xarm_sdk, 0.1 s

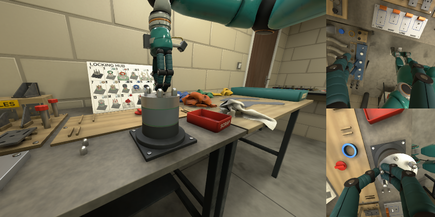R 440 -270 999, 0 0 -100, -95 30 0, 1, tips 0 -10 145, 12 8 146, -12 8 146. L 339 403 1263, 0 0 -100, 0 -100 0, 126, tips 0 75 145, 12 -74 147, -12 -74 147. Base. Head -40 15. Camera 175 -60 1020, 74 -62 -26, -64 -77 0
right.set_servo_cartesian([439.6, -270.3, 999.3, 180.0, 0.2, -107.3])
right.set_gripper_position(4)
right.move_thumb(0.0, -9.6, 145.1)
right.move_index(11.5, 8.5, 146.3)
right.move_middle(-11.5, 7.7, 146.1)
left.set_servo_cartesian([339.1, 402.5, 1262.8, -180.0, -0.2, 0.0])
left.set_gripper_position(850)
left.move_thumb(0.0, 75.1, 145.4)
left.move_index(11.5, -74.0, 146.6)
left.move_middle(-11.5, -74.0, 146.5)
base.move(0.0, 0.0, 0.0)
head.move(-40.0, 15.0)

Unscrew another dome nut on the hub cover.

right.set_servo_cartesian([439.5, -268.9, 999.4, 180.0, 0.2, -78.3])
right.set_gripper_position(0)
right.move_thumb(0.0, -0.2, 141.0)
right.move_index(11.5, 2.7, 144.0)
right.move_middle(-11.5, 1.2, 143.3)
left.set_servo_cartesian([339.0, 402.8, 1262.9, -180.0, -0.2, 0.0])
base.move(0.0, -0.1, 0.0)
